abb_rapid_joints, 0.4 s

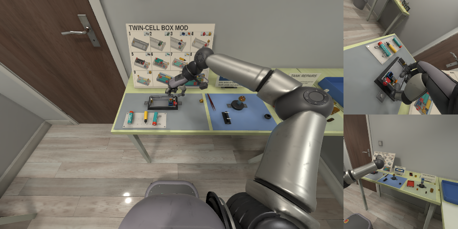R joints 112 36 72 86 -44 -62 -52, 507 -13 63, 0 0 -100, -1 100 0, 10, tips 14 23 90, 15 55 92, 5 36 62, -8 34 55. Torso joints 596. Base. Camera 124 0 456, 58 1 -82, 1 -100 0
MoveAbsJ [111.5,36.1,72.4,85.5,-43.9,-61.9,-52.3], vmax, fine, tool0;
g_MoveTo 9.8;
Set_thumb [14.4,23.4,90.5];
Set_index [14.6,55.4,91.5];
Set_middle [5.4,36.3,61.9];
Set_ring [-8.2,33.8,55.4];
Set_torso [595.5];
Set_base [0.0,0.0,0.0];

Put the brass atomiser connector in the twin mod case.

MoveAbsJ [122.2,44.2,61.6,100.9,-58.0,-44.9,-17.5], vmax, fine, tool0;
g_MoveTo 12.2;
Set_thumb [14.4,21.7,90.5];
Set_index [14.0,57.5,91.5];
Set_middle [5.4,36.5,61.5];
Set_ring [-8.3,33.8,55.6];
